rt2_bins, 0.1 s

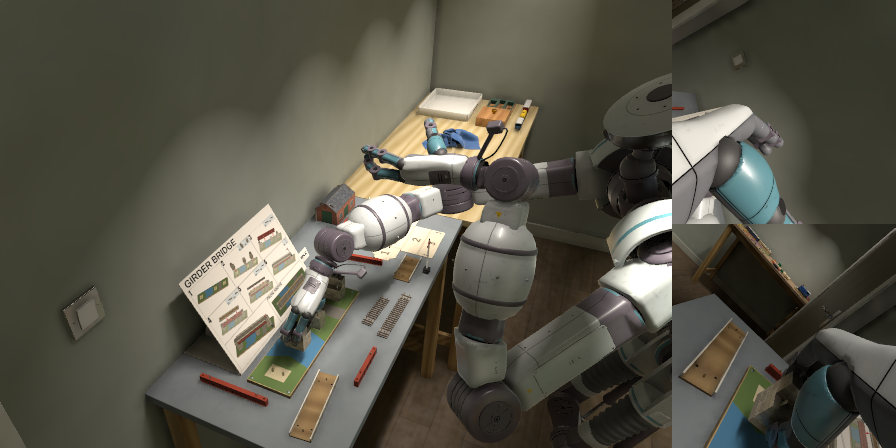R 866 265 950, 28 18 -94, 16 96 23, 38, tips 22 27 153, 30 85 155, 6 86 155. L 636 188 1489, 57 -82 11, -80 -51 32, 119, tips 21 14 152, 30 -130 154, 6 -130 154. Camera 504 1187 1939, 22 -81 -55, -97 -25 -2

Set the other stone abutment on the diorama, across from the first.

0 134 140 123 128 128 128 205 128 128 128 128 128 128 128 128 128 128 128 128 128 128 128 0 128 128 128 128 128 128 128 128 128
